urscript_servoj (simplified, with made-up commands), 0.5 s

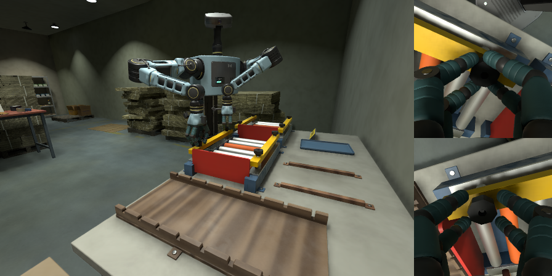R joints 18 89 -41 126 -104 72 119, 341 -353 123, 0 1 -100, -17 99 1, 31, tips 19 -24 131, 19 24 131, -19 23 131, -19 -23 131. L joints 103 -10 -118 117 -91 56 -97, 215 -65 120, -1 0 -100, -75 66 0, 4, tips 22 8 127, 19 -13 130, -19 -10 129, -19 13 130. Torso joints 879. Base. Camera 1034 -791 379, -78 55 -28, 58 81 -3
right: servoj([0.3226, 1.5558, -0.7202, 2.1970, -1.8169, 1.2571, 2.0727])
right: rq_move(184)
right: set_thumb([0.019, -0.024, 0.131])
right: set_index([0.019, 0.024, 0.131])
right: set_middle([-0.019, 0.023, 0.131])
right: set_ring([-0.019, -0.023, 0.131])
left: servoj([1.8061, -0.1707, -2.0669, 2.0448, -1.5967, 0.9854, -1.6958])
left: rq_move(246)
left: set_thumb([0.022, 0.008, 0.127])
left: set_index([0.019, -0.013, 0.130])
left: set_middle([-0.019, -0.010, 0.129])
left: set_ring([-0.019, 0.013, 0.130])
set_torso([0.879])
set_base([0.000, 0.000, 0.0000])

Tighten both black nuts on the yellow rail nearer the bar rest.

right: servoj([0.3230, 1.5541, -0.7199, 2.1947, -1.8167, 1.2584, 2.0712])
right: set_index([0.019, 0.023, 0.131])
right: set_ring([-0.019, -0.024, 0.131])
left: servoj([1.8076, -0.1693, -2.0646, 2.0459, -1.5932, 0.9878, -1.7001])
left: rq_move(182)
left: set_thumb([0.019, 0.024, 0.131])
left: set_index([0.019, -0.023, 0.131])
left: set_middle([-0.019, -0.024, 0.131])
left: set_ring([-0.019, 0.024, 0.131])
